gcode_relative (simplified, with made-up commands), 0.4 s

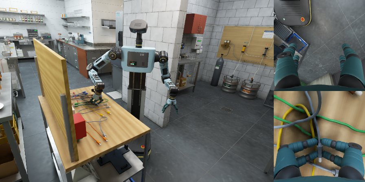R 279 -370 855, -18 -28 -94, -83 56 -1, 7, tips 19 -11 109, 19 11 109, -19 14 110, -19 -11 110. L 271 339 835, 0 0 -100, 0 100 0, 112, tips 19 66 131, 19 -66 131, -19 -66 131, -19 66 131. Base. Camera 1507 62 1540, -92 -4 -39, -6 100 5

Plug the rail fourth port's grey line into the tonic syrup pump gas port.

T1 G91 G1 X0.4 Y-1.0 Z1.6 A0.0 B-0.3 C-0.1 S6.5
T1 M100 (middle) 0.0 -1.0 -0.5
T1 M100 (ring) 0.0 0.6 -1.3
